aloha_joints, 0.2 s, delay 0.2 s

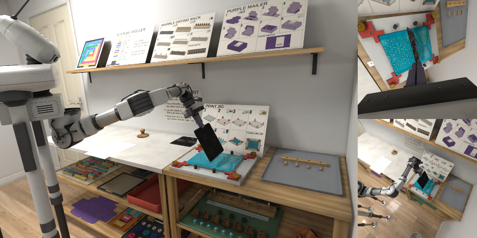R joints 39 109 -93 81 81 -95 9, 873 -65 1008, 25 -41 -88, 45 -75 48, 1. Torso joints 593. Base. Camera 294 -1058 1326, 40 89 -23, 90 -43 -7
[0.686, 1.907, -1.617, 1.422, 1.413, -1.661, 0.164, 0.01, 0.593, 0.000, 0.000, 0.000]

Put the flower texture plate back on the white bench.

[0.628, 1.941, -1.566, 1.491, 1.429, -1.647, 0.092, 0.00, 0.593, 0.000, 0.000, 0.000]
